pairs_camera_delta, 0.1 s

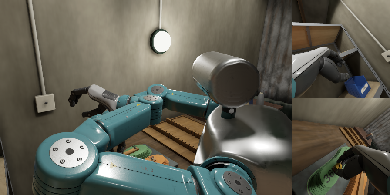R -137 265 953, 0 95 30, 57 -25 78, 15, tips 13 31 124, 23 62 125, 6 60 125. L -201 32 625, -79 44 42, 58 76 29, 31, tips 15 -24 124, 24 -70 125, 6 -70 125. Base. Camera 614, 0 -95 -30

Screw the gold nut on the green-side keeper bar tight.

R: position x=-2 y=-1 z=+0 rotation rx=-0.2 ry=+8.7 rz=+2.8 grip=-13 middle middle_x=+0 middle_y=+0 middle_z=+0 | L: position x=-1 y=+0 z=+1 rotation rx=+0.0 ry=+0.1 rz=+0.0 grip=+1 thumb thumb_x=+0 thumb_y=+0 thumb_z=+0 index index_x=+0 index_y=+0 index_z=+0 middle middle_x=+0 middle_y=+0 middle_z=+0 | base forward=+0 left=+0 turn_left=+0.0
